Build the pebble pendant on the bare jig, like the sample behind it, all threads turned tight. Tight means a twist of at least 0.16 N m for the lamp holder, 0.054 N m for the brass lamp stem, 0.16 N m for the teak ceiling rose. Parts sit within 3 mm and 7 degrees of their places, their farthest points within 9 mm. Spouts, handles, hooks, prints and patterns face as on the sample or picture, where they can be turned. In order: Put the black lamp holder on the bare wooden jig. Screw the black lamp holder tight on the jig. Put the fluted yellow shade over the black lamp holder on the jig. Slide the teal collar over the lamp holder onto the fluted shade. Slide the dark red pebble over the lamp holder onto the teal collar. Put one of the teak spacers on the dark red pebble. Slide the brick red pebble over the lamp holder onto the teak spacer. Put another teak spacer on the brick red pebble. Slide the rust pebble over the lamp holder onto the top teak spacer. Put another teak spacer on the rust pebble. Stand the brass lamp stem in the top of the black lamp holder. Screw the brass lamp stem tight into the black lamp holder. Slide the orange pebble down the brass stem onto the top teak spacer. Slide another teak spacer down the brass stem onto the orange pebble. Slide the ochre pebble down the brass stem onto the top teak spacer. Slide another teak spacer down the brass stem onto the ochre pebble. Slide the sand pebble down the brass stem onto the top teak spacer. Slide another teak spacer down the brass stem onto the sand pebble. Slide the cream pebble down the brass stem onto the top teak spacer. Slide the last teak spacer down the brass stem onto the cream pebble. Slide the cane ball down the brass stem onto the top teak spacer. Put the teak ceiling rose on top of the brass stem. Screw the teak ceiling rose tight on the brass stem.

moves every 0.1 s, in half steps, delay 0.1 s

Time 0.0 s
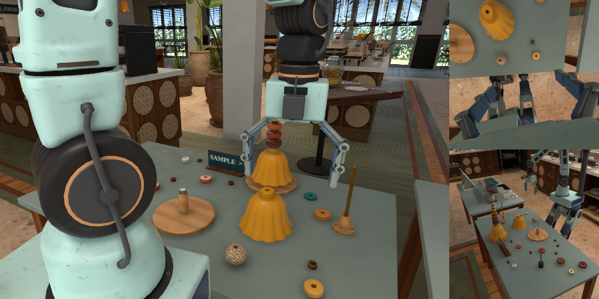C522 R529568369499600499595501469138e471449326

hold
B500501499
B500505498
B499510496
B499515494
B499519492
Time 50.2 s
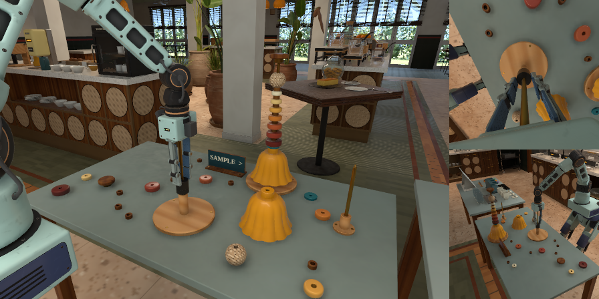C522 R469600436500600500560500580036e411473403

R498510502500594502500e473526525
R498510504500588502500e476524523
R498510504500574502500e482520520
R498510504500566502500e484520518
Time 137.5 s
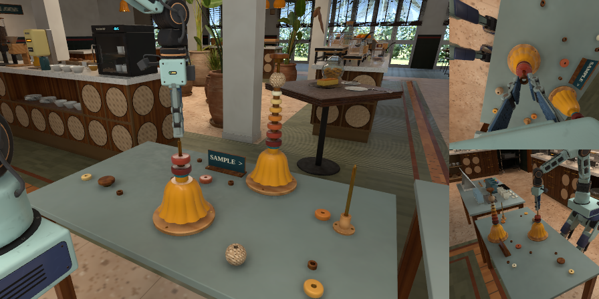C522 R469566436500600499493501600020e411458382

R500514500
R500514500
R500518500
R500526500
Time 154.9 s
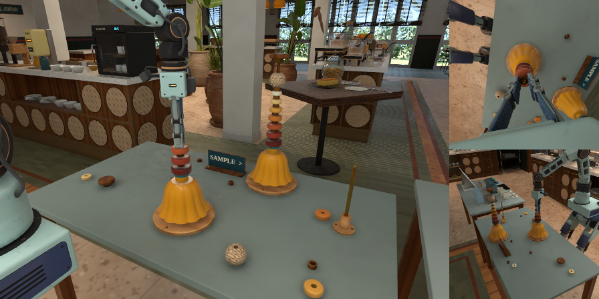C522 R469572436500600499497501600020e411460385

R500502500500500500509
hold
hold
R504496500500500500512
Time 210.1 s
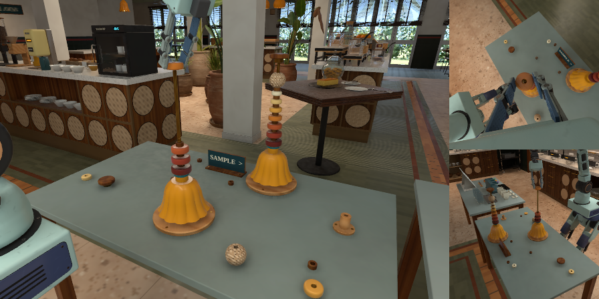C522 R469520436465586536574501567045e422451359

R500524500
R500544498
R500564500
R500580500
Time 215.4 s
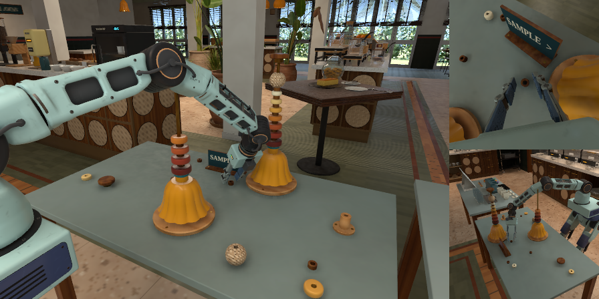C522 R506630486473582551589502546044e466522409

hold
hold
R500500498500500500467
hold
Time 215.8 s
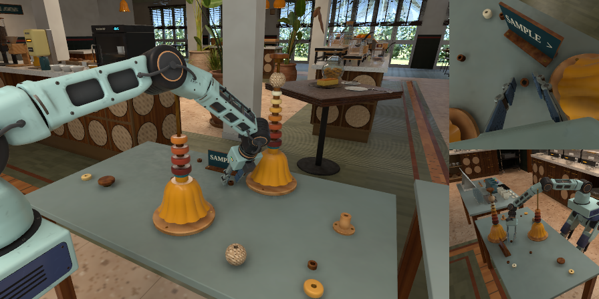C522 R506630486473582551589501545044e466523409

R500500500
hold
hold
hold
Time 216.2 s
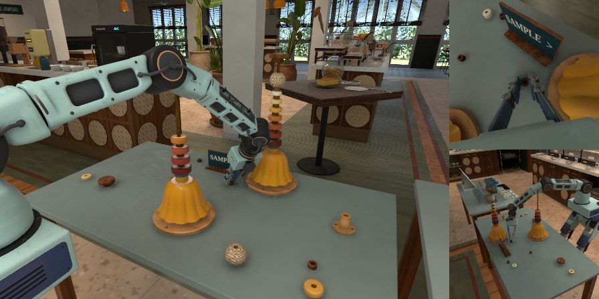C522 R506630486473582551589501545020e466523409

hold
hold
R498484498
R498464496
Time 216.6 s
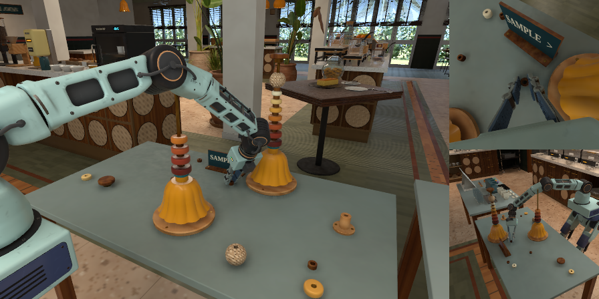C522 R506630486473582551589501545020e466521409

R495430493
R492406487
R492382481500496500500
R489378475498494500500e471414477
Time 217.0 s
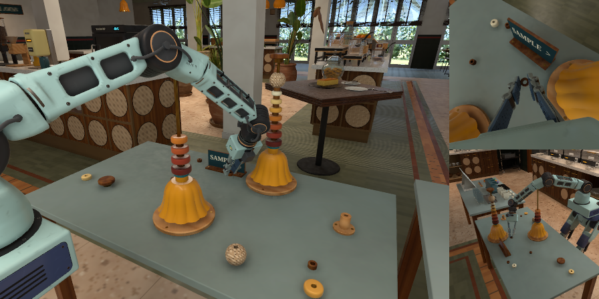C522 R505614484473582551589501545020e462506406

R486376469498492502500e469418473
R484376466498490502500e471424471
R484378462500488502500e472430467
R483378458500486500500e474436465
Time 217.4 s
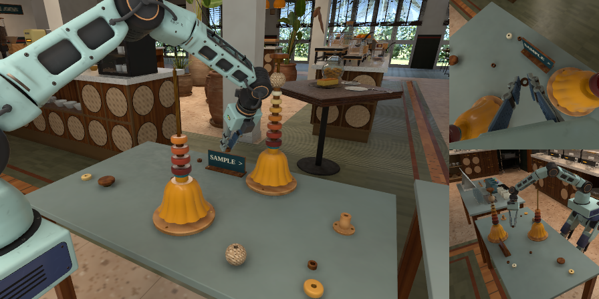C522 R502587478471582549586501550020e455488400

R481384456498484500500e476442463
R479382454498484502500e478446462
R476386450500484502500e478452462
R474388447500482502500
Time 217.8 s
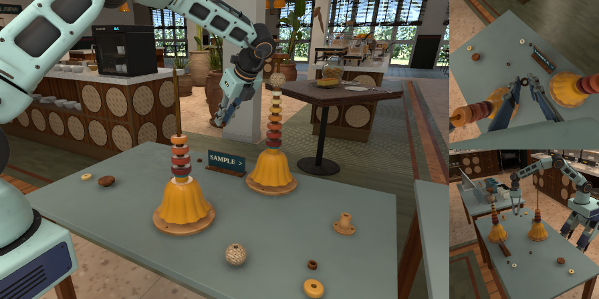C522 R498562468466582546581501559020e449476391

R470390445498480502500
R467392443498480502500
R461396440500480502500
R457398436500478500500
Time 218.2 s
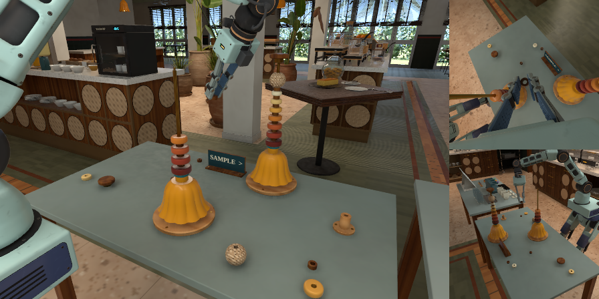C522 R491538456459582541572501569020e444466381

R448406435498478500500
R440416436498480502500
R435440441498484502500
R436462451500488502500
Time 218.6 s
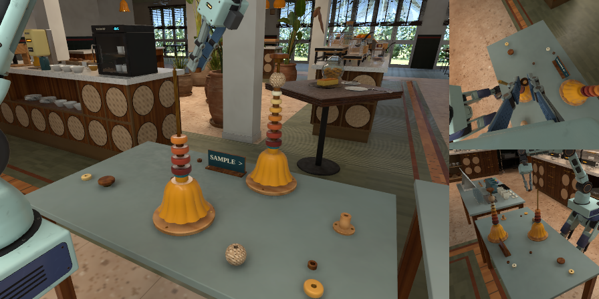C522 R479519442454582535561501579020e435458371

R450482469
R468494483
R485502494
R496500498498500500500
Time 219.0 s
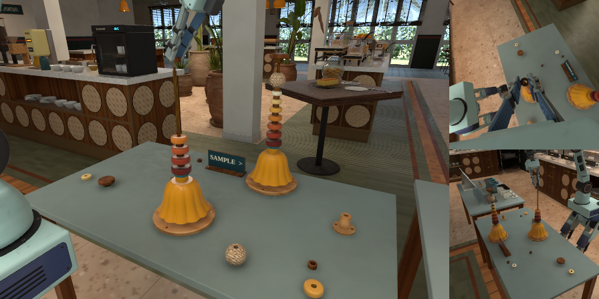C522 R470515436452581534558501581020e429454365

hold
hold
hold
R500510500
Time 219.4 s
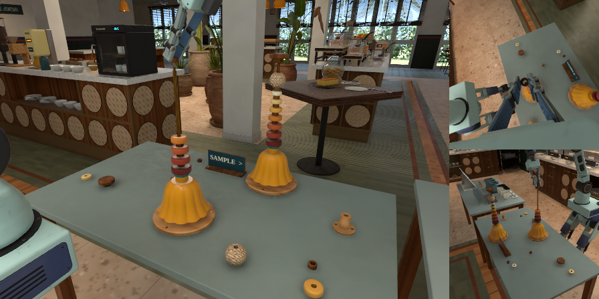C522 R470515436452582533558501581020e429455365

R500518500
R500518500
R500516500
R500514498
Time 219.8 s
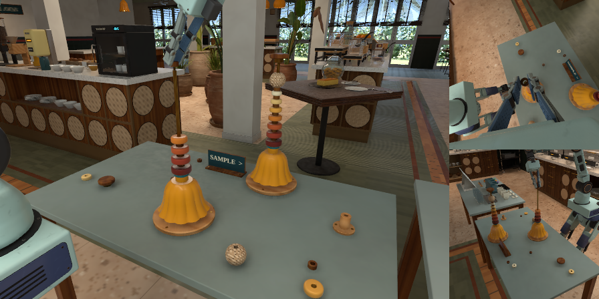C522 R470518436452581533558501581020e430455365

R500516500
R502522500
R500532500
R500554500e499502512
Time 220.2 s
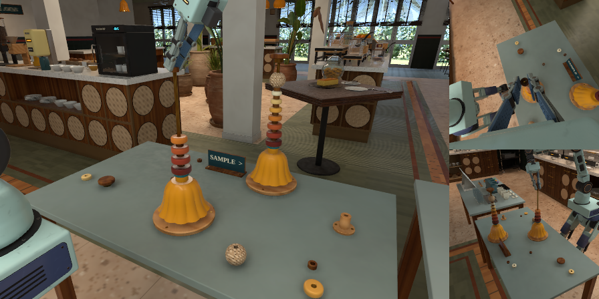C522 R470523436452581533558501581020e430455366

R500578500
R500592500
R500598500
R500598500
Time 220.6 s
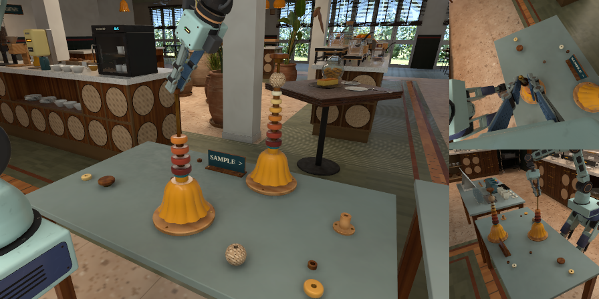C522 R470540436452581533558502581020e432457370

R500598500
R502582500
R500566500
R500546498
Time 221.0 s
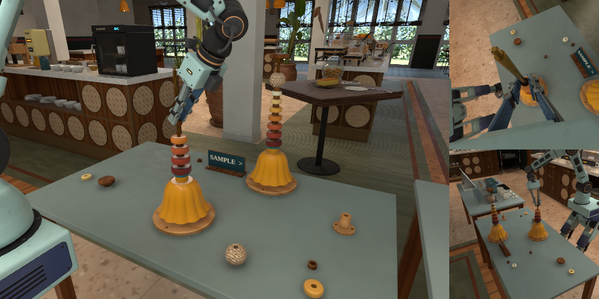C522 R469559436452581533558502581020e437460375

R500526500
R500510500
hold
hold
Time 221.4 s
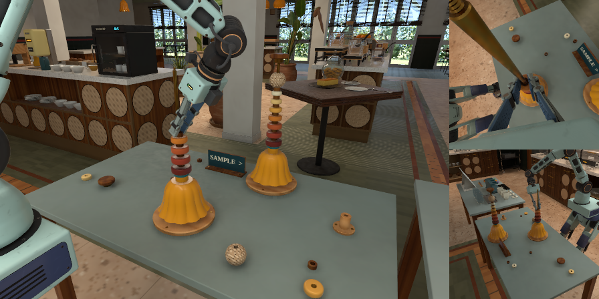C522 R469564436452581533558501581020e437461376

R500500500
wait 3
R500500500500500500510
R500500500500500500509
hold
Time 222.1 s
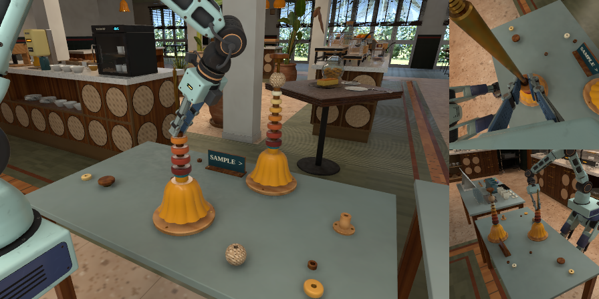C522 R469564436452581533559501581028e437461376

hold
R504502498500500500513
R515504488
R529508475
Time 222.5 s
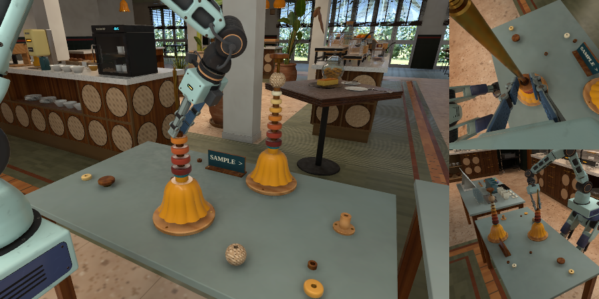C522 R471564435452581533558501581037e438461376

R547520456
R562534443500502498500
R573546429498506498500
R576552425498508498500
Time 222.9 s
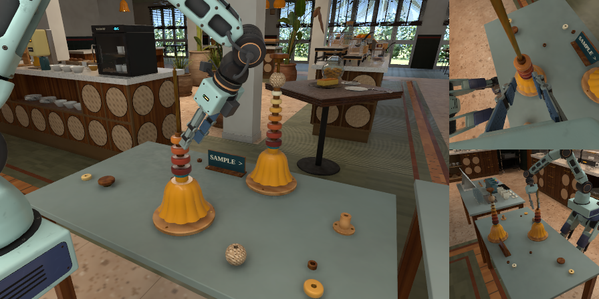C522 R483571423453582534560501580042e446465376

R580556425498510498500
R580558425498510496500e559538501
R578558425498510496500e558540499
R578560425498512496510e562544493
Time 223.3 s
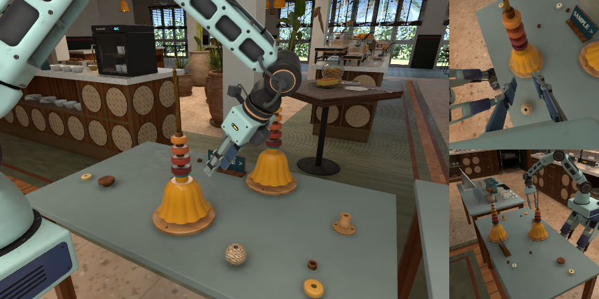C522 R500583407457583536566501575042e460473375

R580560425498512496500
R578560429498512496519
R578560429498512496500
R580562428495512494503
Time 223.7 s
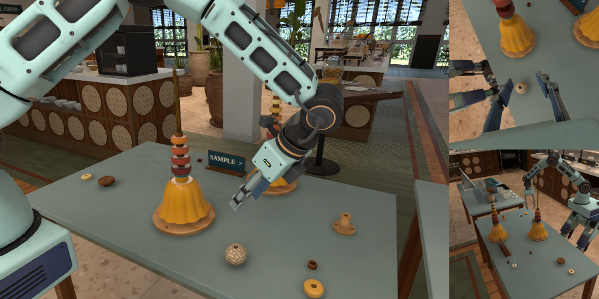C522 R517596391461584538572501569061e474484371

R581562430496512496500e558566475
R581562432498512496500e557572471
R583562432498510496500e554576464
R579558437498510496500e550578458
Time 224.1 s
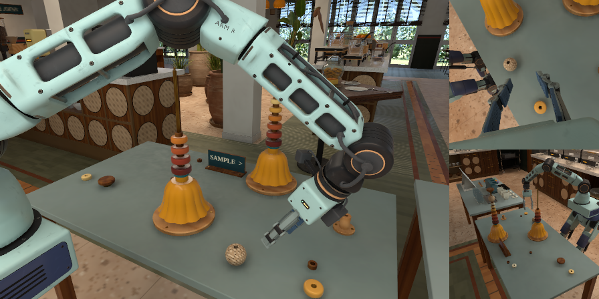C522 R535610376466585539577502563064e487501364

R569550450498508496500
R556538463
R542524477
R525514489
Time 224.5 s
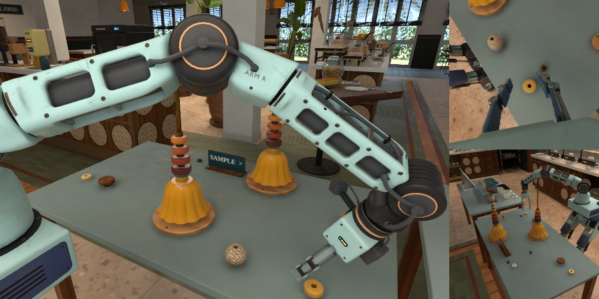C522 R547618367468586540579502561064e494515356

hold
hold
hold
hold
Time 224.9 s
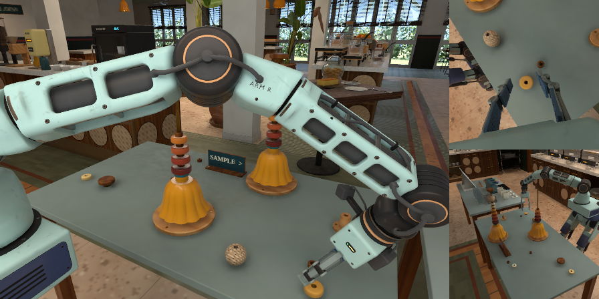C522 R548619367469586540580501561064e495516355

hold
R500512500
R500524500
R500538500
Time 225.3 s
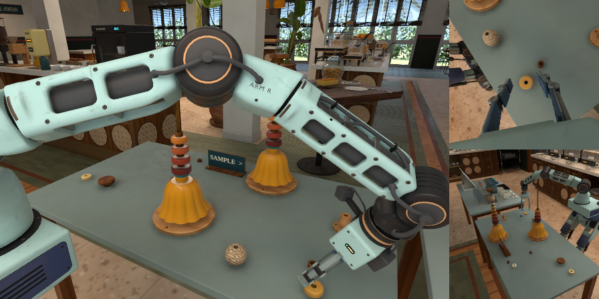C522 R548622367469586540580501561064e495518355

R500544500
R500538500
R500524500
R500510500
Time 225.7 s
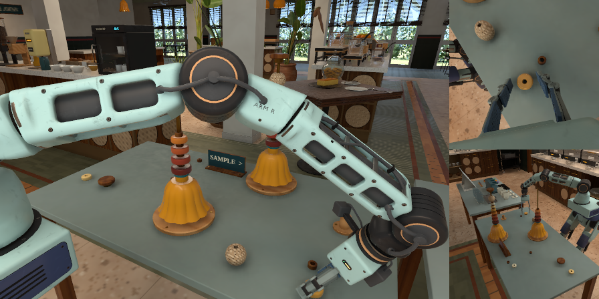C522 R548629367469586540579501561064e496522354

R500504500
hold
R500500500500500500467
hold
hold
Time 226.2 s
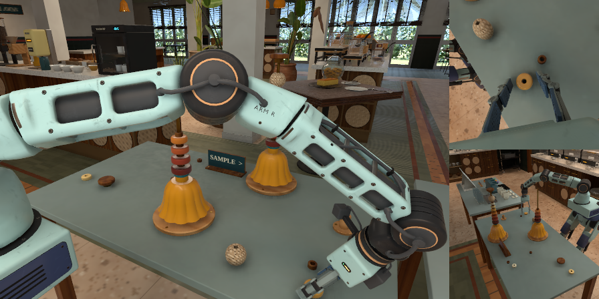C522 R548630367469586540580501561061e497523354

hold
hold
hold
hold
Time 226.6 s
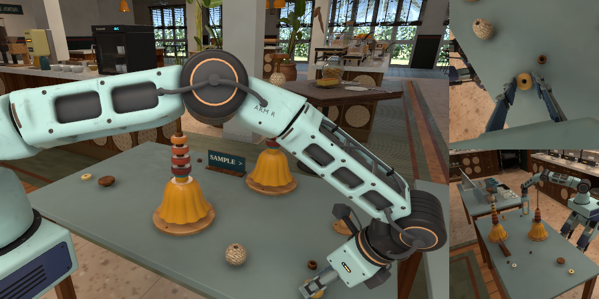C522 R548630367469586540580501561041e497523354

hold
hold
hold
R498484502
R496464504
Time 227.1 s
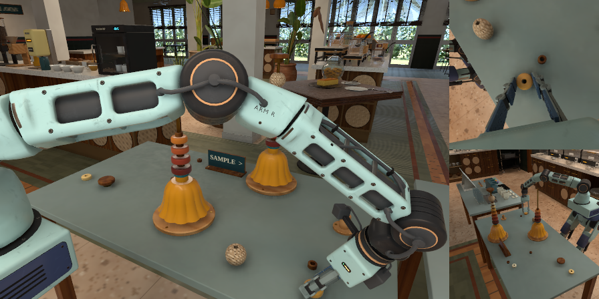C522 R548629367469586540580501561040e496522354

R491434509e484448518
R481410514e475428527
R472394523
R465388532
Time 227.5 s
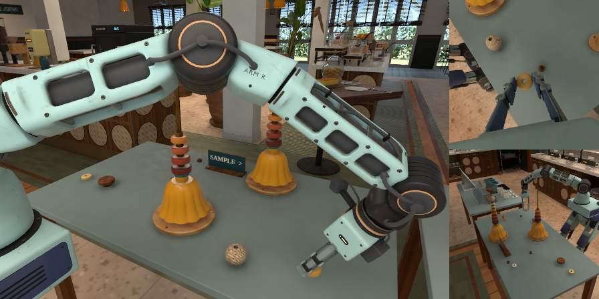C522 R545611370470587540580500560040e491507359

R458388539500500502500
R452390542
R449394544e439418527
R447398546e436426525
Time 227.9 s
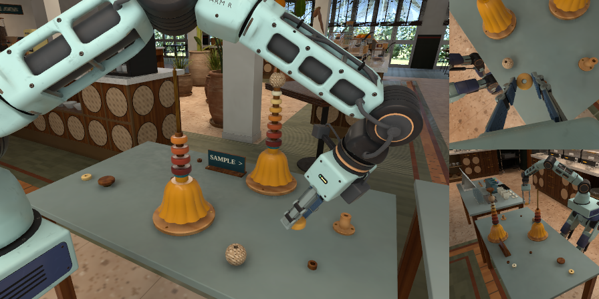C522 R535587379470587540580500560040e479487365

R444400553e432428520
R442404553e429434512
R440408553e426438508
R438408555500500502500e426444504
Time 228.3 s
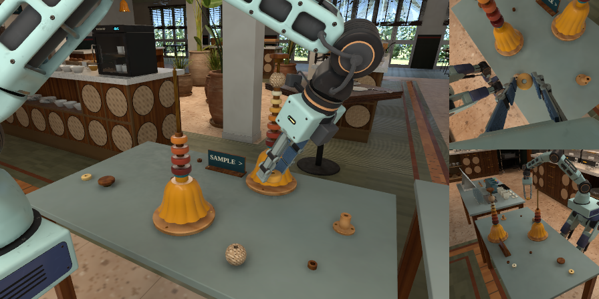C522 R522566390470587540580500560040e462471368

R438412557
R434412560
R432416558
R432418558
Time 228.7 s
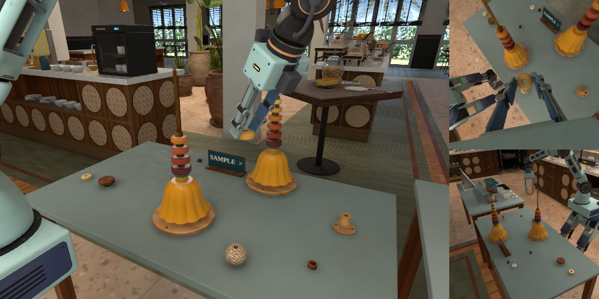C522 R508547403470587539580501560040e446461366

R429418562
R429422564
R425424567
R423428565
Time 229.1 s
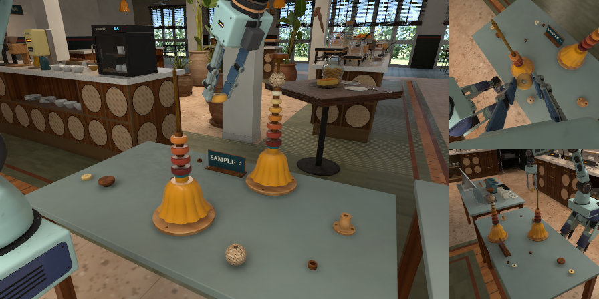C522 R493530417470587539580501560040e432454361

R423434565
R421438567
R428452560
R439466551
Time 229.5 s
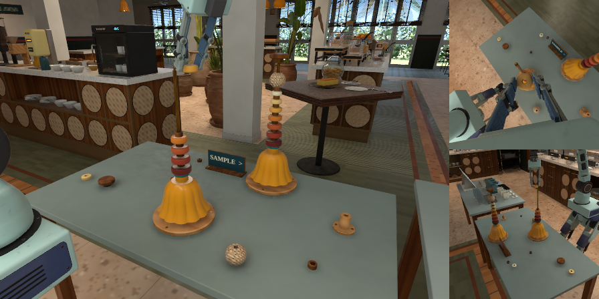C522 R476517430470587539580501560040e423451357

R458482537502502502500
R472494523
R487498510
hold
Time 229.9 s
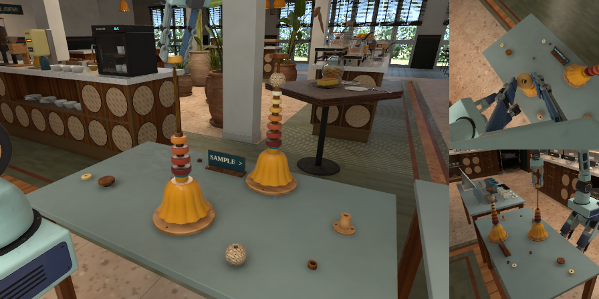C522 R469515436469587540580501559040e420450355

hold
hold
hold
R500508500
R500516500
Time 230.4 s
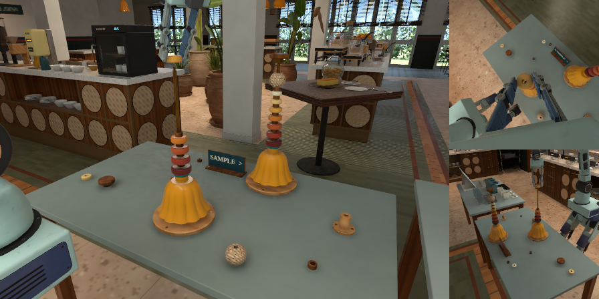C522 R469515436469586540580501559040e421451355

R500518500
R500516500
R500514500
R500514500
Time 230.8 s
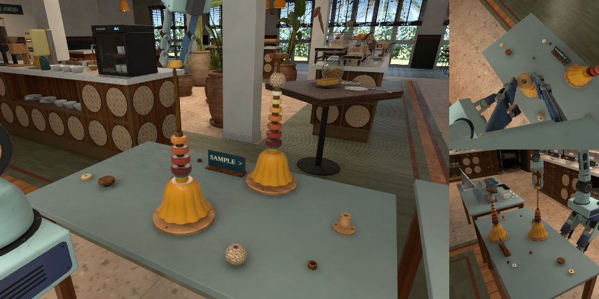C522 R469519436469586540580501560040e421451355

R500520500
R500528500
R500548500
R500570500500500498500
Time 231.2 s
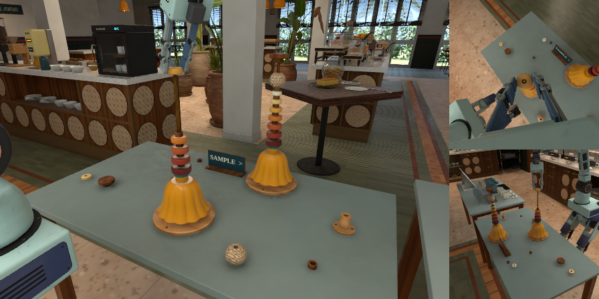C522 R469524436469586540580501560040e421451356

R500586500
R500592500
R502594500
R500590500
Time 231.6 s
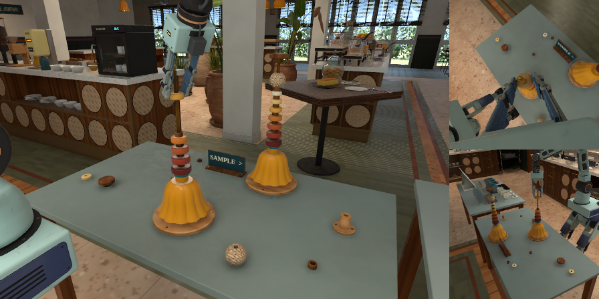C522 R469543436469587540580501560040e424452360

R500582498e514510535
R500564498e512510531
R500540500
R500522500
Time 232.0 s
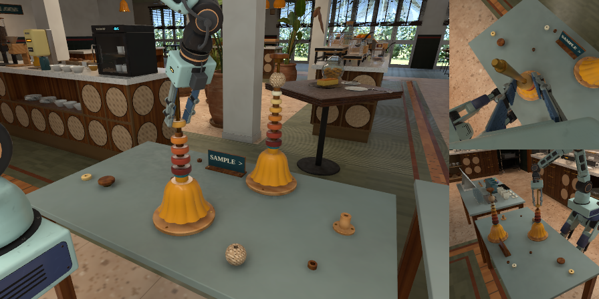C522 R469559436470587540580501560040e427454366

R500510500
hold
hold
R500500500
hold
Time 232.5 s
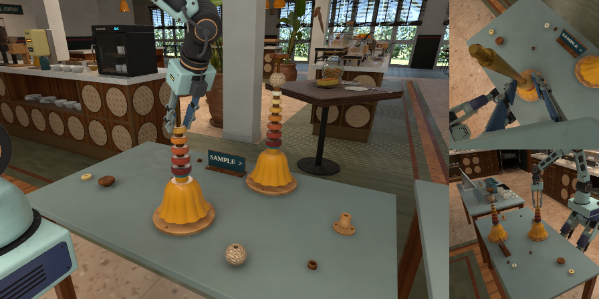C522 R469561436470587540580501559040e427454367

hold
hold
R500500500500500500510
R500500500500500500508
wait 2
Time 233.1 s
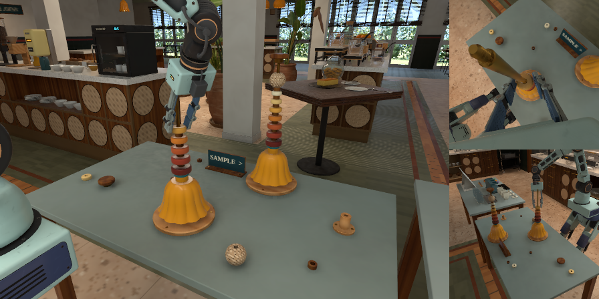C522 R469561436470587540580501559049e427454367

R504502498500500500513
R513506492
R530516482
R549528470
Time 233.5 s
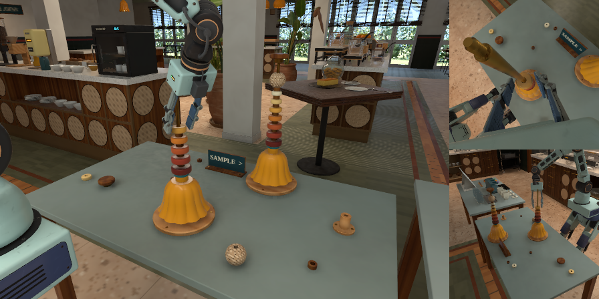C522 R471561435470587540580501560062e429455368

R566540458
R581550449
R588556444
R590558442
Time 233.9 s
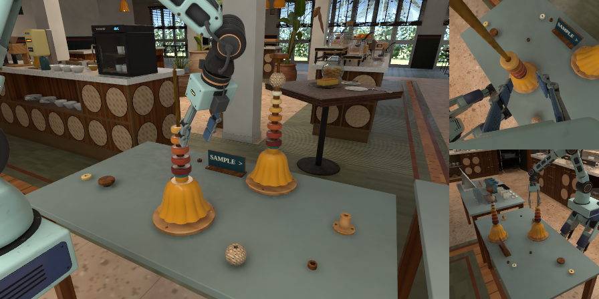C522 R486571425470587540580501560062e441461373

R586558442
R586558442e574552518
R588560442500502500492
R588562444
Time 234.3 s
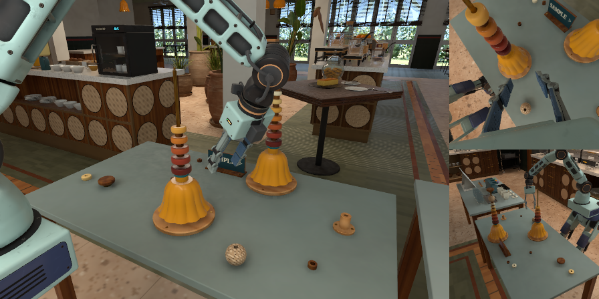C522 R505583413469586540580501560062e458472376

R588562444500502498485
R586562444
R586562446500500498496
R588564446e572582480
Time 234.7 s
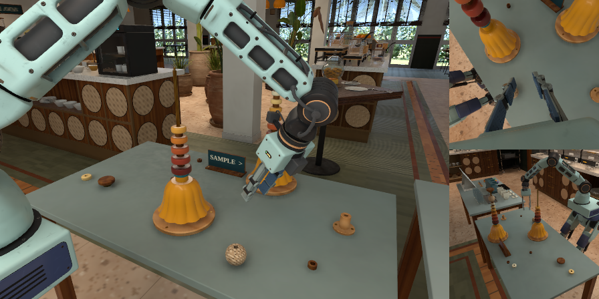C522 R524597400469586540581501559044e476488373

R587564448500502498500e568588476
R585566450e563594469
R581564453
R568558464
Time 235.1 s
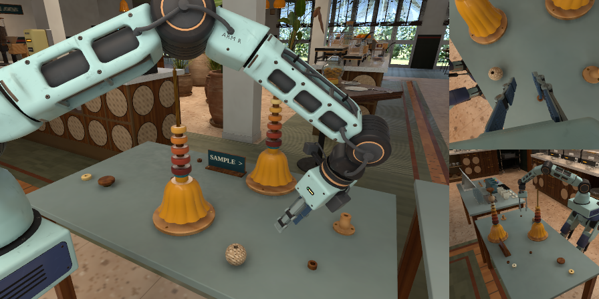C522 R542611389469586540581502559044e490509366

R554546476500502498500
R535534488
R520520496
hold
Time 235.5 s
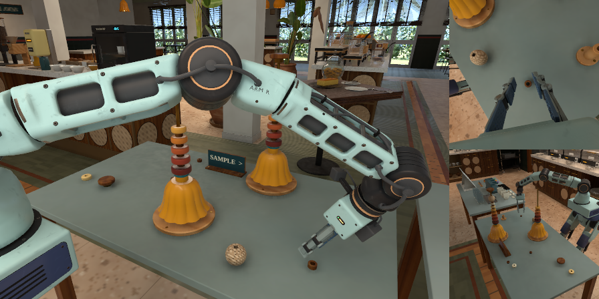C522 R552620384469586540581501559044e495522361

hold
hold
hold
hold
